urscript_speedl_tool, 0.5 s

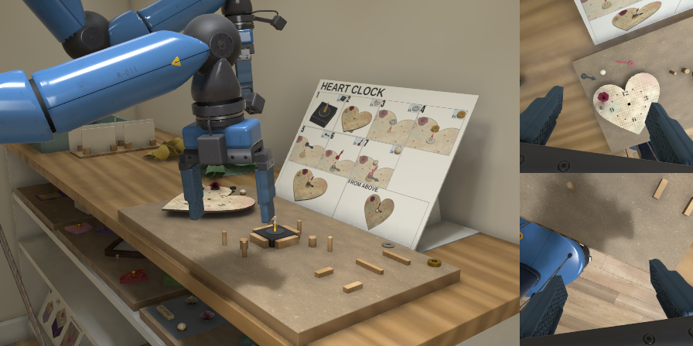R -42 242 731, 9 100 4, 94 -7 -33, 94. L -33 127 1205, 8 100 -2, 8 -3 -100, 94. Base. Camera 384, 0 25 97, 100 1 0

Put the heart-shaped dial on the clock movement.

speedl(in_tool([0.000, 0.000, 0.001, 0.00, 0.00, 0.00]), a=5) # right
rq_move(0) # right
speedl(in_tool([0.000, 0.000, 0.001, 0.00, 0.00, 0.00]), a=5) # left
rq_move(0) # left
set_base([0.000, 0.007, 0.096])
